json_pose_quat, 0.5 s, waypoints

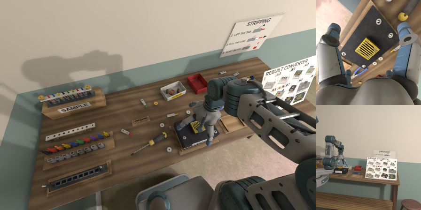R 235 394 134, 0 1 -100, 9 100 1, 160, tips 0 -100 154, 102 0 152, 0 103 152, -101 0 154. Base. Head 70 58. Camera -36 227 696, 18 50 -85, 94 -34 0
{"arm": {"position": [0.235, 0.394, 0.134], "rotation": [0.000, 0.045, 0.999, 0.003], "gripper": 0.160, "thumb": [0.000, -0.100, 0.154], "index": [0.102, 0.000, 0.152], "middle": [0.000, 0.103, 0.152], "ring": [-0.101, 0.000, 0.154]}, "base": [0.000, 0.000, 0.000], "head": [1.220, 1.012]}

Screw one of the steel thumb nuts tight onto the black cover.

{"arm": {"position": [0.261, 0.495, 0.147], "rotation": [-0.001, 0.304, 0.953, 0.000], "gripper": 0.141, "thumb": [0.000, -0.076, 0.158], "index": [0.081, 0.000, 0.158], "middle": [0.000, 0.081, 0.158], "ring": [-0.077, 0.000, 0.158]}, "head": [1.219, 1.012]}
